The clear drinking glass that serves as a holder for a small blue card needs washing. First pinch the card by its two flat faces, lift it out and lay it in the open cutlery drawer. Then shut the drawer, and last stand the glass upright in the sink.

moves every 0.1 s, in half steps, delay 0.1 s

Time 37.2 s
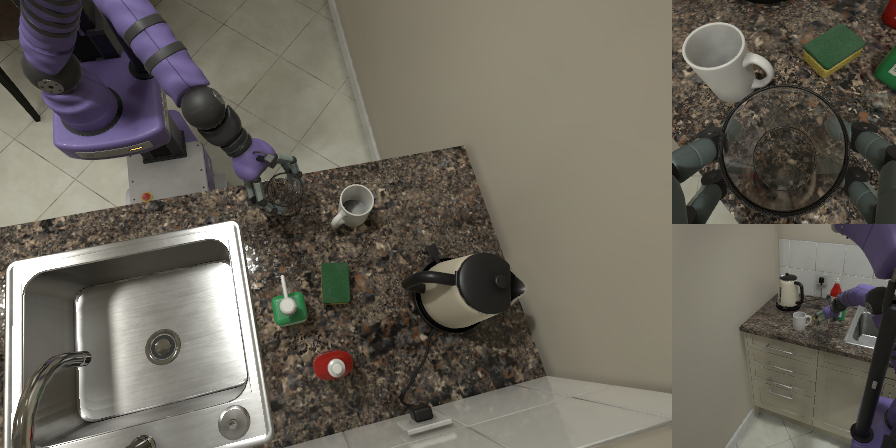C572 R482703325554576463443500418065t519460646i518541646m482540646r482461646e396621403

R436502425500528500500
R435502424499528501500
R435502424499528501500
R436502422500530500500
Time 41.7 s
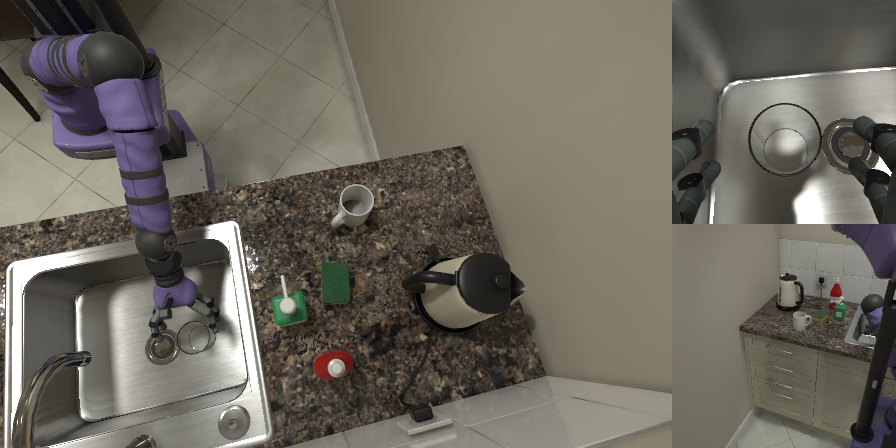C572 R428739260510576435401500485110t519437646i518563647m482563647r482437646e412644368

R493422547
R492420548
R492420548
R493422550
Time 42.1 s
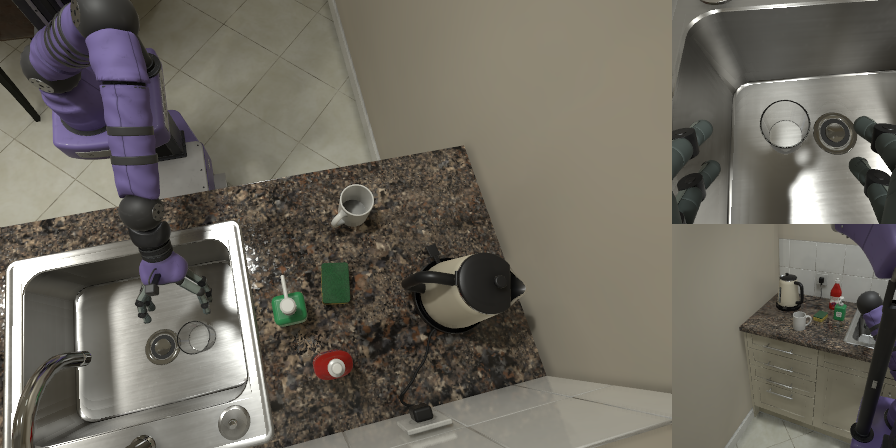C572 R426721270510576435401500485110t519437646i518563647m482563647r482437646e411635384

R494428545
R493438538
R494456525
R497472517
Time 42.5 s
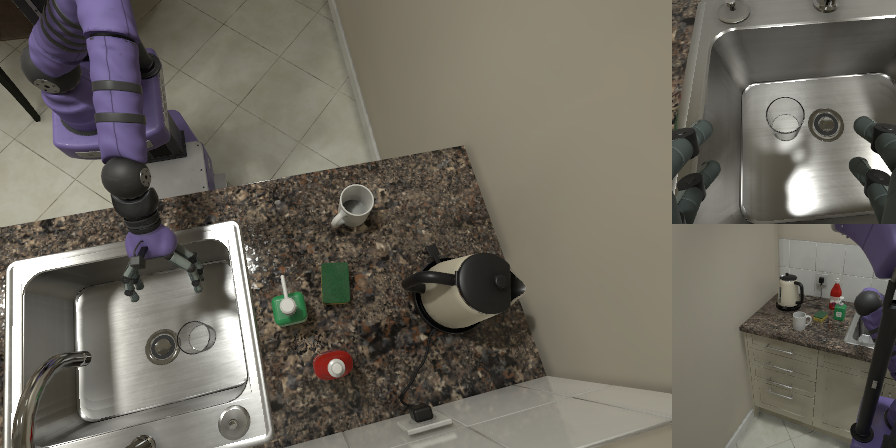C572 R425707279510576435401500485110t519437646i518563647m482563647r482437646e408631396

R500486508
hold
hold
hold
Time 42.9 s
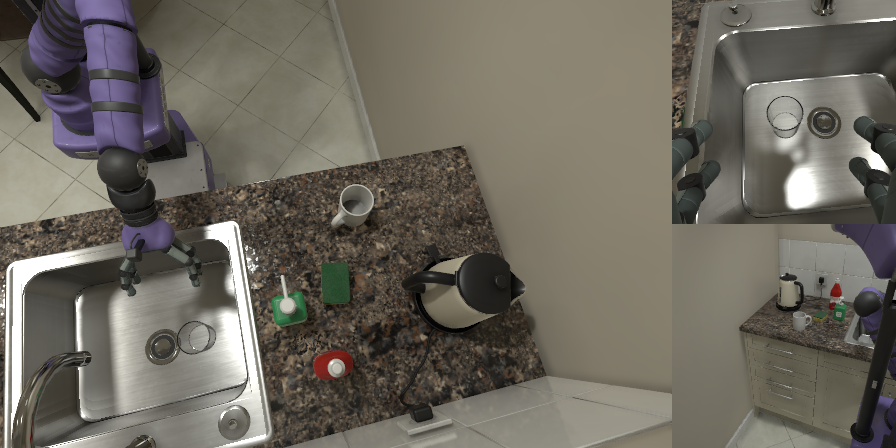C572 R425706280510576435401500485110t519437646i518563647m482563647r482437646e408630398

hold
hold
hold
hold
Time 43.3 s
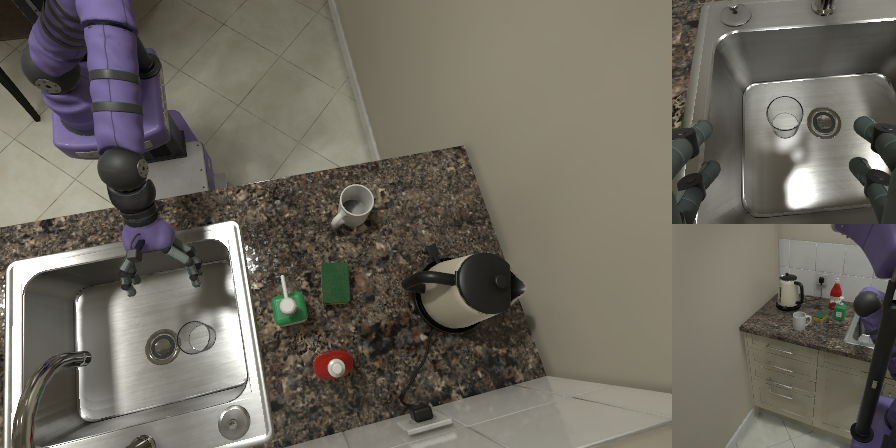C572 R425706280510576435401500485110t519437646i518563647m482563647r482437646e408630398

hold
hold
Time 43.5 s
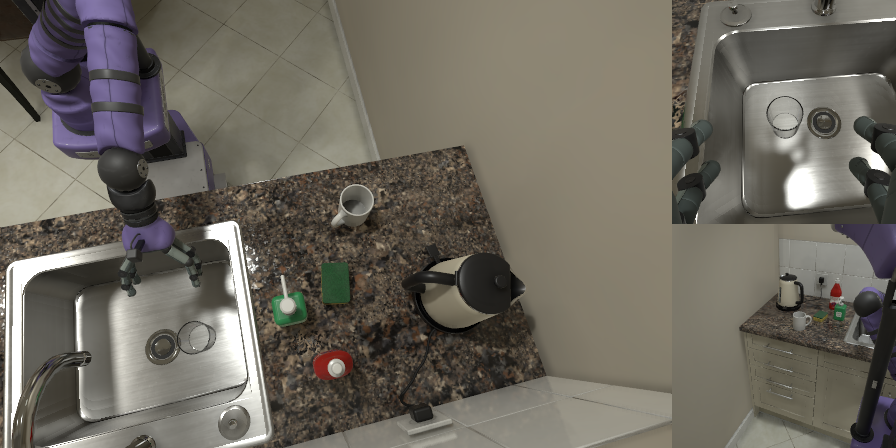C572 R425706280510576435401500485110t519437646i518563647m482563647r482437646e408630398

hold
hold
hold
hold
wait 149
done
